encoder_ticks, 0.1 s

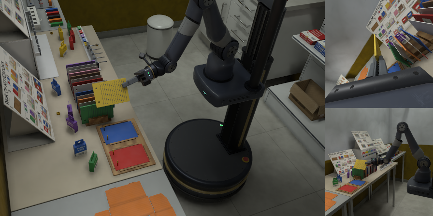R joints -11 37 113 2 -48 38, 610 99 197, 97 16 -21, 0 -79 -62, 4. Torso joints 507. Base. Camera 961 1247 1182, -31 -66 -68, -93 37 7
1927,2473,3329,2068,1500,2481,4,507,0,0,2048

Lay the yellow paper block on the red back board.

1880,2498,3327,2102,1453,2569,0,507,0,0,2048
